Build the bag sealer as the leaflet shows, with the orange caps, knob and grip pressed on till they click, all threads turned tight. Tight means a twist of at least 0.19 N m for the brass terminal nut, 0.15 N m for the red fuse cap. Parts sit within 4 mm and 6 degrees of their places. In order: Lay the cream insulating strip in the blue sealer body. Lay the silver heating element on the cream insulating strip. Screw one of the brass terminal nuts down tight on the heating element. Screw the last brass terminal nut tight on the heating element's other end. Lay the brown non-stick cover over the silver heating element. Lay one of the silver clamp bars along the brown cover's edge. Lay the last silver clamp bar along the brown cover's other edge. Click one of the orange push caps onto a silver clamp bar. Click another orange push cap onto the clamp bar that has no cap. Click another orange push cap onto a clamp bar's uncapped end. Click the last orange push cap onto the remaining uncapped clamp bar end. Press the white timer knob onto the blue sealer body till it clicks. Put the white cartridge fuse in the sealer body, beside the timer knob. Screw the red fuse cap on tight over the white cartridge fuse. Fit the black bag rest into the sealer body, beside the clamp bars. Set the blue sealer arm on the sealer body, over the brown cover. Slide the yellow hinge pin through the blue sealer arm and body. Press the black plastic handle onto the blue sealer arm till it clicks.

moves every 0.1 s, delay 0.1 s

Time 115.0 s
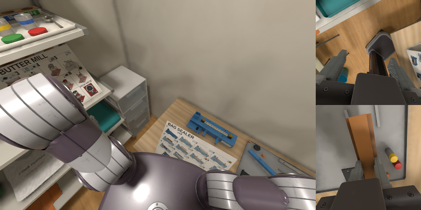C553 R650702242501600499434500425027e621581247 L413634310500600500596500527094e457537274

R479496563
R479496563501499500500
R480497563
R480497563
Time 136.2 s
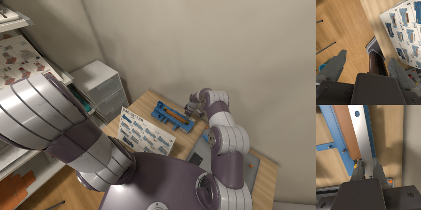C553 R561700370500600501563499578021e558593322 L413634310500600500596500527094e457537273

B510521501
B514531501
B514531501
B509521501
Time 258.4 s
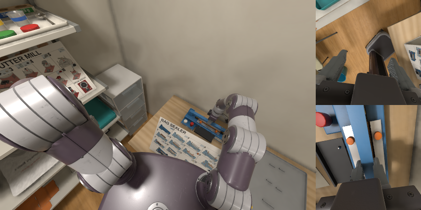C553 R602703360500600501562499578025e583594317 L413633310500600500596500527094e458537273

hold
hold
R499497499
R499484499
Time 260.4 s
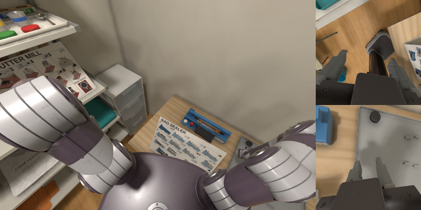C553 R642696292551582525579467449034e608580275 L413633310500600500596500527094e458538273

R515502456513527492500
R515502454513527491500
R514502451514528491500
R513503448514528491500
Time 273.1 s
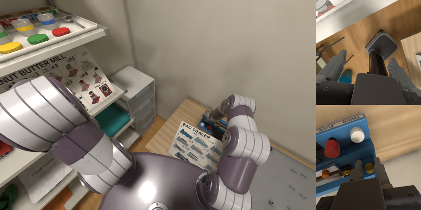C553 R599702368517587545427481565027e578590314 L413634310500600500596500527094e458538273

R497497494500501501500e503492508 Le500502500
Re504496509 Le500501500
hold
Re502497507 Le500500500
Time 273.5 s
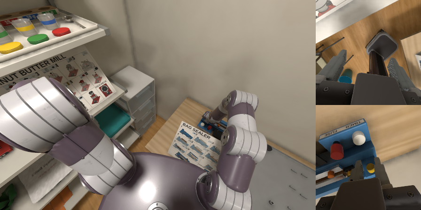C553 R598702367517588545427480566027e579588317 L413634310500600500596500527094e458538273

hold
Re502498506 Le500500500
R502498498500502501528
R512493488500512505500
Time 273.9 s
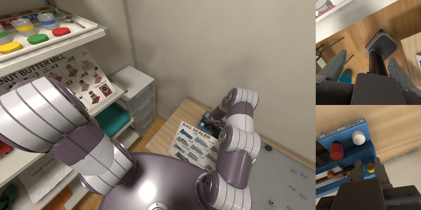C553 R598702367517588545428480567042e580586319 L413634310500600500596500527094e458538273

R524487478500523509500
R532489470499527511500
R536494467497527510500
R542499461494524509500
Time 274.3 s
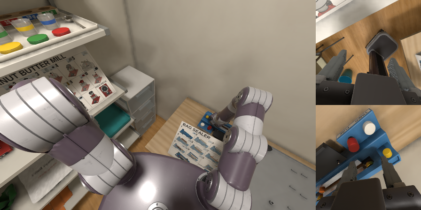C553 R611698356519591536461473588055e589581313 L413633310500600500596500527094e458538273

R544502459492520508500
R536502466493520507500
R526501475495521507500
R522500480498524508500
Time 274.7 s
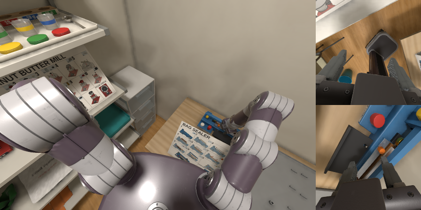C553 R626699342517596522494479598055e598581307 L413633310500600500596500527094e457538273

R520501481499527508500
R519501481499529508500
R519501481499530508500
R518501482499530507500
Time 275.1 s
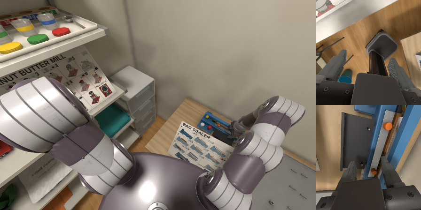C553 R634700334512598514537482591055e605582302 L413633310500600500596500527094e458538273

R518501481499530506500
R519501481499530505500
R520501480498531506500
R521502479498530506500
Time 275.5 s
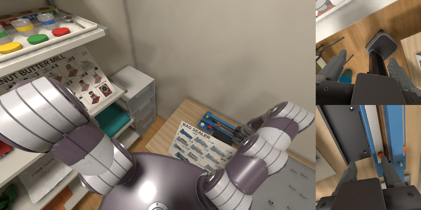C553 R643701326508599507576489564055e610585297 L413633310500600500596500527094e458538273

R523503477498530505500
R524506476498530504500
R525509476498529504500
R521512479498525503500
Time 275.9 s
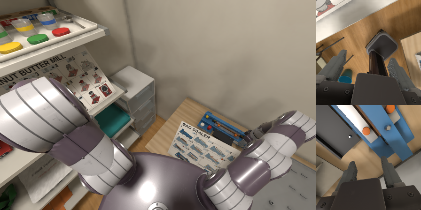C553 R654704316502600502597497524055e617591291 L413633310500600500596500527094e458538273

R514514485498519502500
R507511492499511501500
R502505497500505500500
R499500499
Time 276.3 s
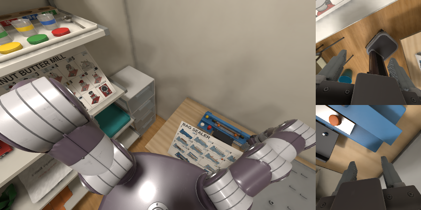C553 R658709311500600501600500505055e620597289 L413633310500600500596500527094e457538273

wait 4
R499499500
hold
hold
hold
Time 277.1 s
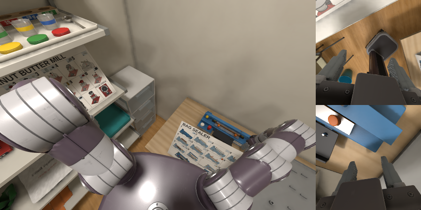C553 R658709312500600501600500505055e620597289 L413633310500600500596500527094e458538273

B502494500
B506482500
B510468500
B513457500
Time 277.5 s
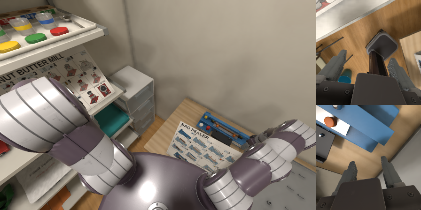C553 R659707312501600501600499505055e623597289 L414634310501600500596499527094e461538273

B516449500
B517444499
B517443499
B517445500
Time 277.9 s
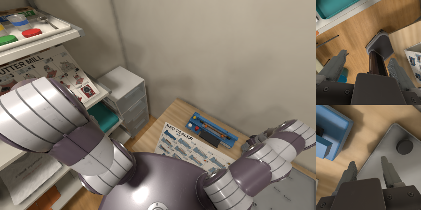C553 R657709312500600501600500505055e620597289 L413633310500600500596500527094e457538273

B515452500
B512461500
B508473500
B504486500
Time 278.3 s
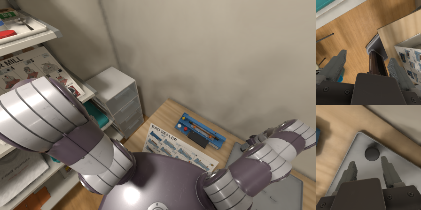C553 R656709312500600501600500505055e618597289 L412633310499600500596501527094e455538273

hold
hold
hold
hold
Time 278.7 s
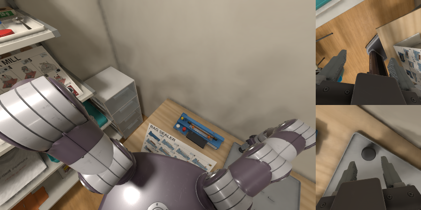C553 R658708312501600501600499505055e621597289 L413634310500600500596500527094e458538273

hold
hold
hold
hold
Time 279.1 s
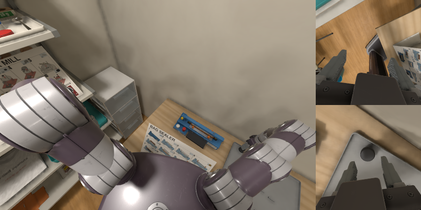C553 R658709312500600501600500505055e620597289 L413633310500600500596500527094e457538273

R498506500
R498514500
R499515500
R499511499
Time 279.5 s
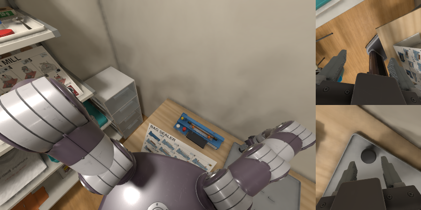C553 R657714312500600500600500505055e621602290 L413633310500600500596500527094e457538273

R499505499
R498501499
hold
hold
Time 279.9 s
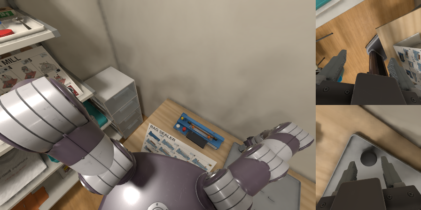C553 R657715312500600501600500505055e621603290 L413633310500600500596500527094e458538273

R500510500
R500521500
R500520499
R500513499
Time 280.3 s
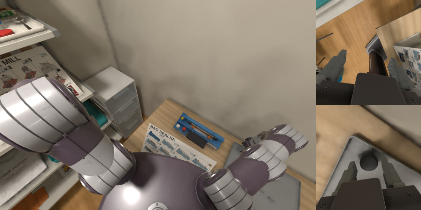C553 R657722312500600500600500505055e621610290 L413633310500600500596500527094e457538273

R499505500500500499500
R498501500500500499460
R499501500500500500460
R499501500500500501460
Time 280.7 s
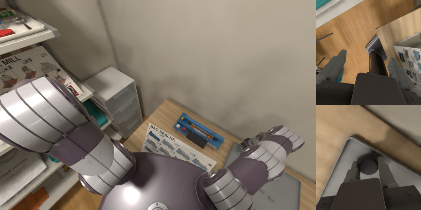C553 R658723312501600500600499505040e622611290 L413633310500600500596500527094e458538273

hold
R499499500
R499491500
R497480501
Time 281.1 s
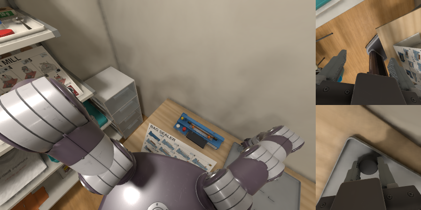C553 R657722312500600500600500505040e621609290 L413633310500600500596500527094e457538273

R490466503
R481458507499501500500
R467458513499502500500
R455463518500502501500
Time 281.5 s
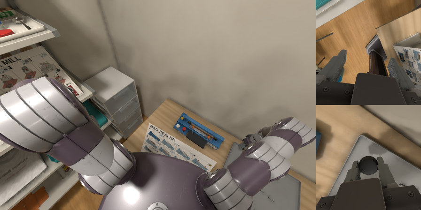C553 R649707315502600500600498503040e616592293 L413633310500600500596500527094e457538273

R449470521500502501500
R445476522500502501500
R444480522500502501500
R445483522500502501500
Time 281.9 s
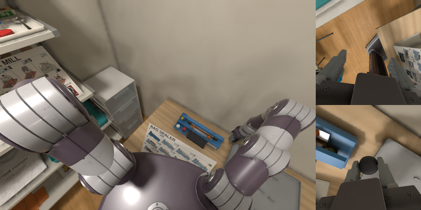C553 R627696324502600500600498501040e603578300 L413633310500600500596500527094e458538273

R445485522500502501500
R449489520
R460495515
R474501510
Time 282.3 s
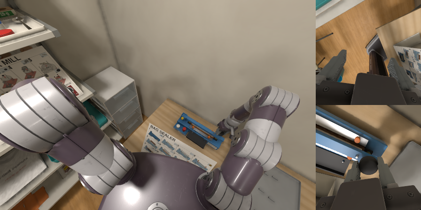C553 R607692333502600500600498499040e590572307 L413634310500600500596500527094e458538273

R487502505
R496500501500501501500
hold
hold
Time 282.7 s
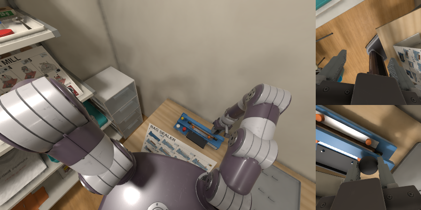C553 R603692334500600500600500498040e588573308 L413633310500600500596500527094e458538273

hold
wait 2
R500500499
hold
hold
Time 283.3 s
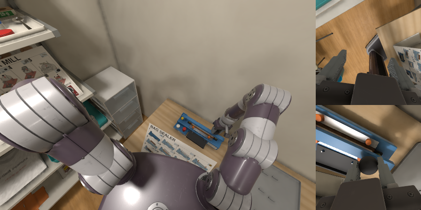C553 R603692334500600500600500498040e588573308 L413633310500600500596500527094e458538273

hold
R500501499
R500503499501499500500
R500506499
R500508499
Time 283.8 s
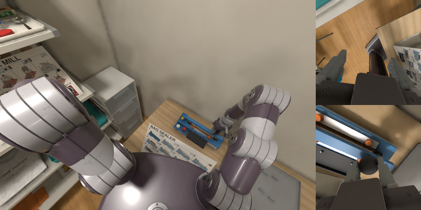C553 R603694334500600501600500499040e588574309 L413633310500600500596500527094e458538273

R500509499
R500509500
R500509500
R500511499
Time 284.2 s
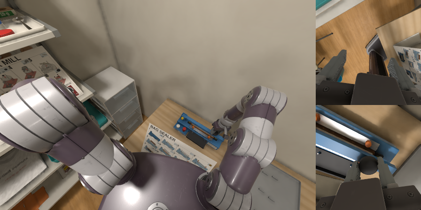C553 R604697335500600501600500499040e590577310 L413634310500600500596500527094e458538273

hold
R500509499
R500503499
R500496499
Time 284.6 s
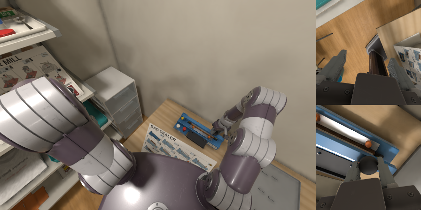C553 R604697335500600501600500499040e590577310 L414634310500600500596500527094e458538273

R500495499
R500495499
hold
hold
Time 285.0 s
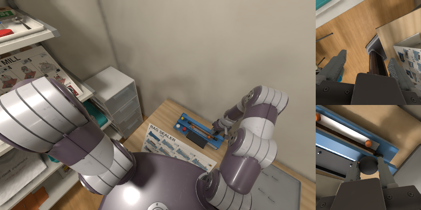C553 R603696334500600501600500499040e589575309 L413633310500600500596500527094e458538273

hold
R500501500
R499503499
hold
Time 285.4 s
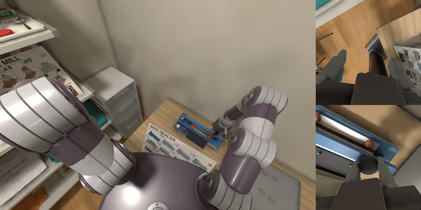C553 R603697334500600501600500499040e589576309 L413633310500600500596500527094e458538273

R500500498499500500510
R500499499499500500509
hold
hold
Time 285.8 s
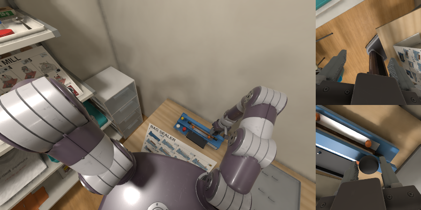C553 R603697334500600500600500499049e589576310 L413633310500600500596500527094e458538273

R499498499
R499488498
R498475496500500500540
R498462495500500500540
